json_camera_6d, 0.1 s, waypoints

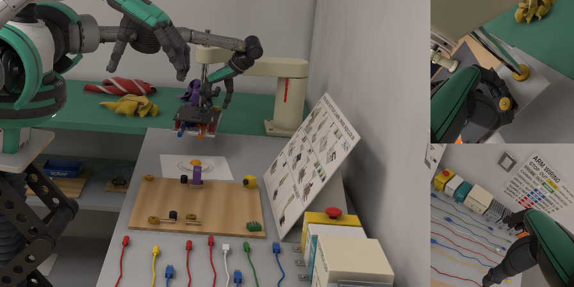R -114 -124 1195, -7 95 31, 100 9 -4, 96, tips 15 -12 123, 21 106 124, 4 106 125, -13 107 122, -28 104 102. L 7 -125 2270, -7 95 30, 95 15 -26, 33, tips 15 -23 125, 24 -71 126, 6 -71 125, -10 -40 66, -21 -39 59. Base. Camera 713, 8 -95 -31
{"right": {"position": [-0.114, -0.124, 1.195], "rotation": [0.067, -0.302, 0.951, 0.995, 0.090, -0.042], "gripper": 0.096, "thumb": [0.015, -0.012, 0.123], "index": [0.021, 0.106, 0.124], "middle": [0.004, 0.106, 0.125], "ring": [-0.013, 0.107, 0.122], "little": [-0.028, 0.104, 0.102]}, "left": {"position": [0.007, -0.125, 2.270], "rotation": [0.291, -0.270, 0.918, 0.954, 0.153, -0.258], "gripper": 0.033, "thumb": [0.015, -0.023, 0.125], "index": [0.024, -0.071, 0.126], "middle": [0.006, -0.071, 0.125], "ring": [-0.010, -0.040, 0.066], "little": [-0.021, -0.039, 0.059]}, "base": [0.000, 0.000, 0.000]}

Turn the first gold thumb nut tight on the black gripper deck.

{"right": {"position": [-0.114, -0.124, 1.195], "rotation": [0.067, -0.301, 0.951, 0.995, 0.094, -0.040], "gripper": 0.096, "thumb": [0.015, -0.012, 0.123], "index": [0.021, 0.106, 0.124], "middle": [0.004, 0.106, 0.125], "ring": [-0.013, 0.107, 0.122], "little": [-0.028, 0.104, 0.102]}, "left": {"position": [0.006, -0.124, 2.270], "rotation": [0.292, -0.270, 0.918, 0.954, 0.153, -0.259], "gripper": 0.011, "thumb": [0.015, -0.036, 0.125], "index": [0.024, -0.058, 0.126], "middle": [0.006, -0.058, 0.125], "ring": [-0.010, -0.040, 0.066], "little": [-0.021, -0.039, 0.059]}, "base": [0.000, 0.000, 0.000]}
